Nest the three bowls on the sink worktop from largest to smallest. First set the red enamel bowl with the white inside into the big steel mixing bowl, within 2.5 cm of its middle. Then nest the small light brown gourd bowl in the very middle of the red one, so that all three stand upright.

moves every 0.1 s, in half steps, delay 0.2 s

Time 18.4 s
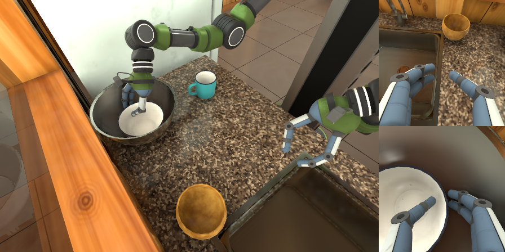C553 R445622364453587483444485581023t500480645i512520647m488519646e532592433 L558602307446574460440500580027t500523645i512478646m488478646e636627356

R530392520492506498500 L384494480498506499500
R550388535487514495500 L371494480496508498500
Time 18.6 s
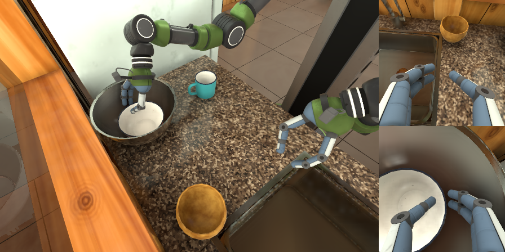C553 R445616364453586483444485581022t500480645i512520647m488519646e532592433 L553602306446574461441501581027t500523645i512478646m488478646e634626355

R568394547481518493500 L364494479496508498500
R587414558475524492500 L361496477496510498500
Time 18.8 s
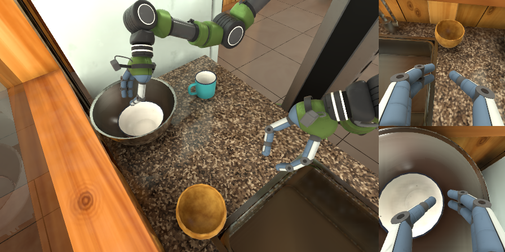C553 R447608366453586481445488583022t500480645i512519647m488519646e531592433 L543602304446575461443501582027t500523645i512478646m488478646e629623353

R601434566473526491500 L362498476496510498500
R611458573472526490500 L368504477496510498500
